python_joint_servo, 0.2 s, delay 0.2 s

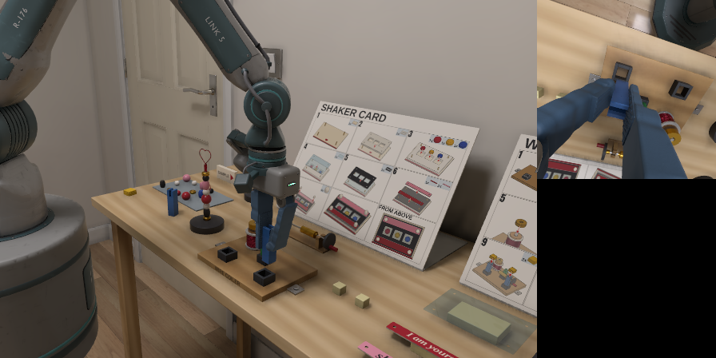R joints 26 28 116 0 36 -44, 464 -211 883, 0 0 -100, -32 95 0, 17. Torso joints 148. Base. Camera 177 -872 1245, 38 87 -32, 92 -40 2
arm.servo_j([0.453, 0.494, 2.020, 0.000, 0.622, -0.777])
arm.gripper.move(0.017)
torso.move(0.148)
base.move(0.000, 0.000, 0.000)

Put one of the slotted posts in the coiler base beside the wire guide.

arm.servo_j([0.479, 0.518, 2.049, 0.000, 0.569, -0.801])
arm.gripper.move(0.000)
